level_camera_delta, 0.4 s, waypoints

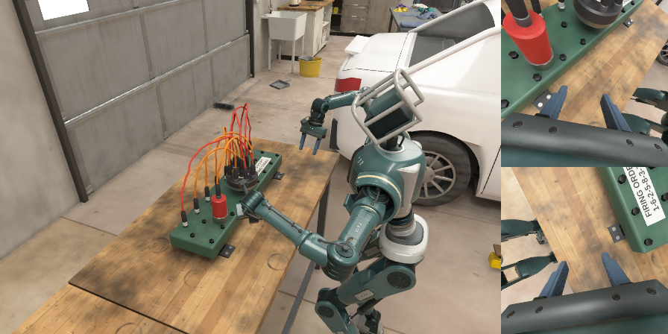R 248 820 1466, -24 95 -20, -80 -8 60, 60. L -14 826 1008, -3 76 64, 99 -6 13, 60. Base. Camera 990, -1 53 85, 100 2 0

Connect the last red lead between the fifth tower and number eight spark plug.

R554514556513477482500 L572504490501504504500 B500500499
